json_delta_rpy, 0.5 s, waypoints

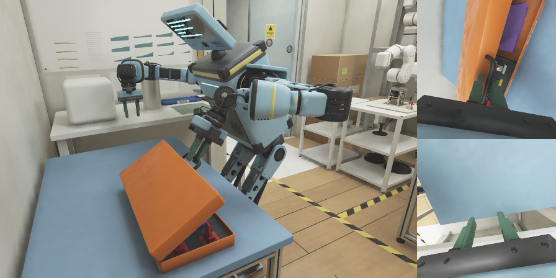R 498 -201 981, 0 0 -100, 100 3 0, 44. L 446 410 969, 57 0 -82, -82 0 -57, 15. Base. Camera 731 1076 1293, -43 -84 -34, -89 46 -3

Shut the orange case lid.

{"right": {"position": {"x": 0.1, "y": -0.1, "z": -0.2}}, "left": {"position": {"x": -36.6, "y": 0.1, "z": -81.3}, "rotation": {"roll": -0.1, "pitch": 0.1, "yaw": 0.0}}, "base": {"forward": 0.0, "left": -0.1, "turn_left": 0.0}}
